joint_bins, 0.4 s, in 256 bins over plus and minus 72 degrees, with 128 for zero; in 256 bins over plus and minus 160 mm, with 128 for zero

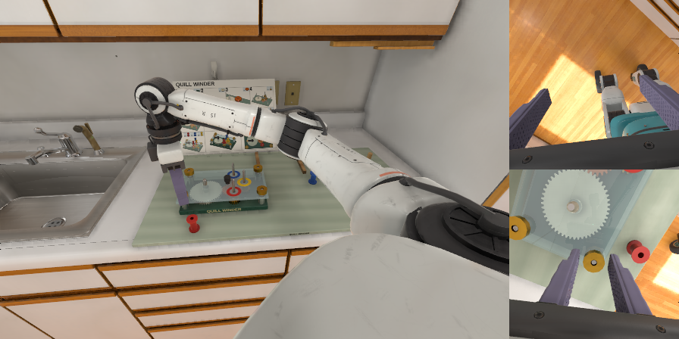R joints 82 42 -69 80 -99 104 156, 540 -276 79, 0 0 -100, -87 49 0, 41. L joints 141 49 -105 119 130 -96 68, 319 192 244, 0 0 -100, 0 -100 0, 128. Torso joints 393. Base. Head -51 35. Camera 125 -69 454, 51 -64 -57, -78 -62 0

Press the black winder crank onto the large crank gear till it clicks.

130 128 129 128 129 130 128 83 128 128 128 128 128 128 128 255 128 128 128 128 128 128
